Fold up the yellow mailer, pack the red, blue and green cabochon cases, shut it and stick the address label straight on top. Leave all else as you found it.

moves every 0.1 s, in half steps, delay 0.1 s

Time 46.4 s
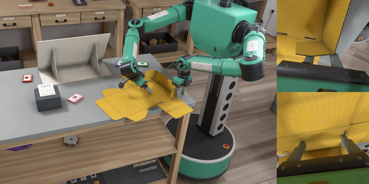C534 R533744614550578537440501580100e514681684 L582743595500600500579500561044e643656533

L501464452500476500500
L483478454502460499500
L465490461504446499500
L455500465504436499500
L452502467502434499500e483502504
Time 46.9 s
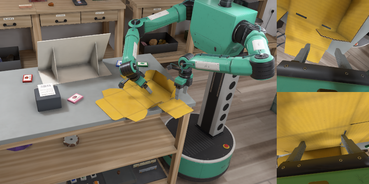C534 R533744614550578537440501580100e514681684 L580736583500600502559499581070e651653530

L450502469502434499500e477500506
L449500467503434500500e477504506
L449500467503432500500e478508505
L450502469503432500500e477510506
L450504469503432500500e475510508
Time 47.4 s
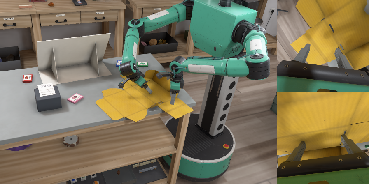C534 R533744614550578537440501580100e515681684 L567736574499600504500496600070e646654532

L449502467503434500500e474504509
L449502467503434500500
L453502469503438500500
L464500475503450500500
L476500484502466499500
